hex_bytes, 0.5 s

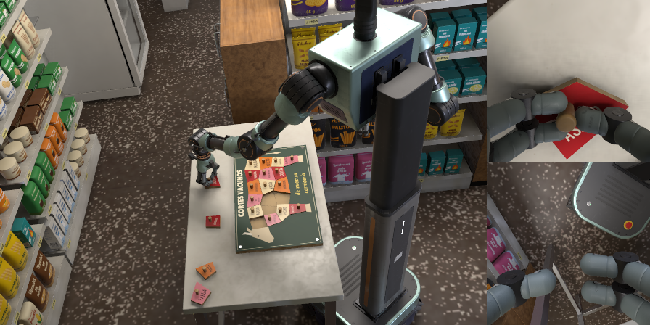R 332 1476 1607, -1 100 -6, -34 -6 -94, 18, tips 0 -18 129, 12 17 131, -12 17 130. L -330 1540 1456, 0 100 -1, 59 0 81, 4, tips 0 12 129, 12 -9 131, -12 -8 130. Base. Camera 2375, -9 70 71, 99 12 0

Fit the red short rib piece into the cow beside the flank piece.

800800800800800800DB38008008008008008008008008007CB8056C4800800800FF18008008008008097F3800800800800800800
